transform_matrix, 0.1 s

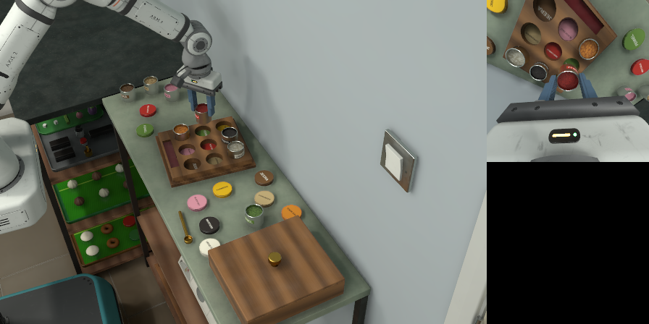R 624 53 112, 0 0 -100, -67 74 0, 43. Base. Camera 319 -1281 1186, 22 70 -68, 94 -33 -4
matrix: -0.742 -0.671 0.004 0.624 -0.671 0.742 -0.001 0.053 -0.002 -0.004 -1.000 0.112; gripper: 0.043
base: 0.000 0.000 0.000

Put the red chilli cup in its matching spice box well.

matrix: -0.736 -0.677 0.009 0.619 -0.677 0.736 -0.004 0.011 -0.004 -0.009 -1.000 0.108; gripper: 0.032
